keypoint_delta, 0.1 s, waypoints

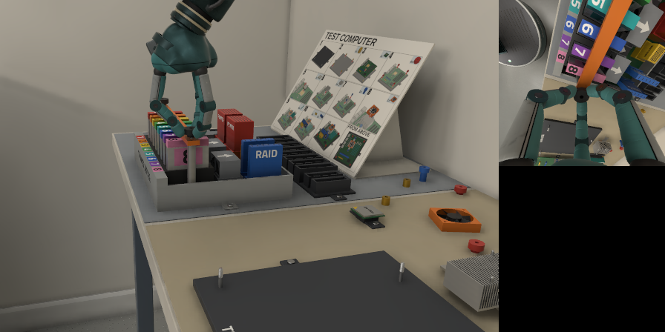R -86 195 775, 9 100 1, 98 -9 19, 18, tips 0 -18 151, 15 8 152, -15 8 152. Base. Camera 331, 1 32 95, 100 -3 0

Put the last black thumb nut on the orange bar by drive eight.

R502503507513498505479501467t500524486i475479481m524480481 B499500500
